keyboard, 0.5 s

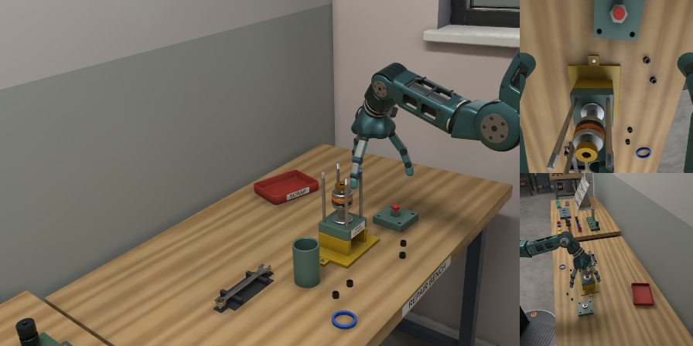R 230 552 1216, 0 100 0, 34 0 -94, 148, tips 0 -84 153, 73 42 153, -73 42 153. Base. Camera 729, -3 41 91, 100 7 0

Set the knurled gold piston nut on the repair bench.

> a42 r10 s9 x31 thumb 0 15 -1 index -17 -10 -1 middle 18 -10 0
